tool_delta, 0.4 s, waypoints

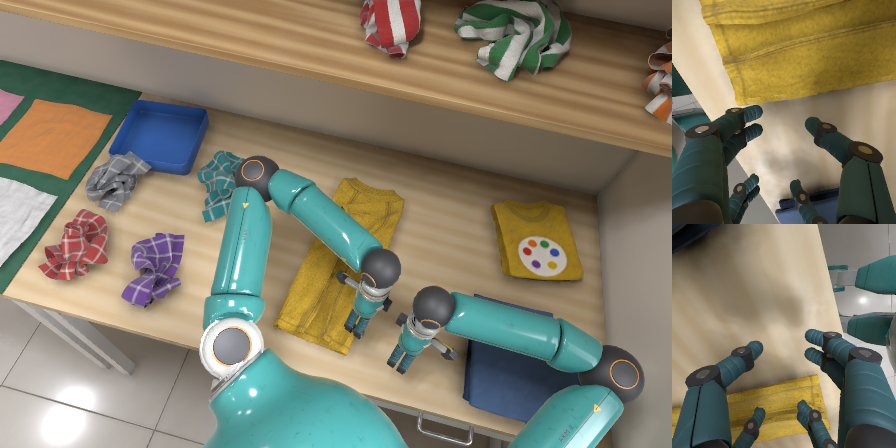R 208 984 307, -2 100 -1, -57 -2 -82, 46, tips 0 -32 146, 12 31 147, -12 31 147. L 122 981 379, -1 100 0, 58 1 81, 47, tips 0 32 146, 12 -31 147, -12 -32 147. Base. Camera 1842, 5 84 53, 100 -6 0

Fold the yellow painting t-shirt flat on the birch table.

R500500500500500500501t500501500i500499500 L500500500500500500501t500501501i500500501m500500500 B491519564
